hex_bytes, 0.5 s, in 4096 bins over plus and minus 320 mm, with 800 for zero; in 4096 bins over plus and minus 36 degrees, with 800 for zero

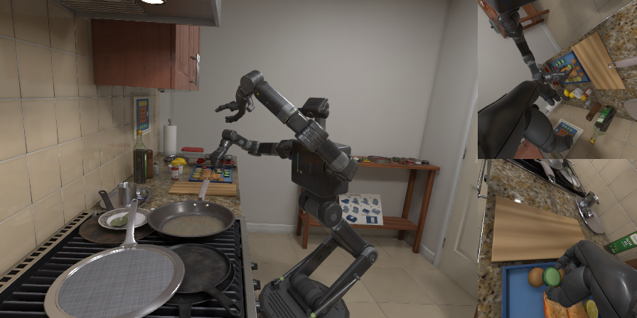R -90 438 1613, -1 100 0, -58 0 -82, 21, tips 15 21 124, 15 69 125, 7 45 63, -10 43 56, -22 42 51. L -62 92 1271, -85 40 34, -52 -49 -70, 66, tips 15 -6 124, 24 -88 125, 6 -87 126, -10 -40 66, -22 -39 60. Base. Camera 1417, 1 22 98, 100 -6 0

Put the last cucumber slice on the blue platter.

8316BD9147FD7F8710EFA8008008008008008008008007FF7FA7FF8078008008008007FF7FB8008008004E3800800800800800800800800800800800800800800800800800800
